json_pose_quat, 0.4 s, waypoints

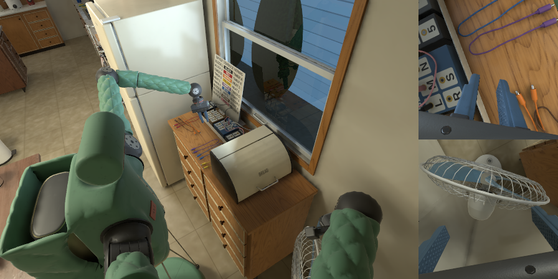R 622 -394 429, 0 0 -100, 0 100 0, 110. L 532 656 136, 12 -35 -93, -90 37 -25, 24. Base. Camera 279 -584 1142, 15 72 -68, 95 -29 -9
{"right": {"position": [0.622, -0.394, 0.429], "rotation": [0.001, 0.000, -1.000, 0.000], "gripper": 0.110}, "left": {"position": [0.532, 0.656, 0.136], "rotation": [0.047, 0.533, -0.825, 0.180], "gripper": 0.024}, "base": [0.000, 0.000, 0.000]}

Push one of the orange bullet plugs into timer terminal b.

{"right": {"position": [0.621, -0.394, 0.429]}, "left": {"position": [0.473, 0.724, 0.095], "rotation": [0.206, 0.624, -0.711, 0.249]}}
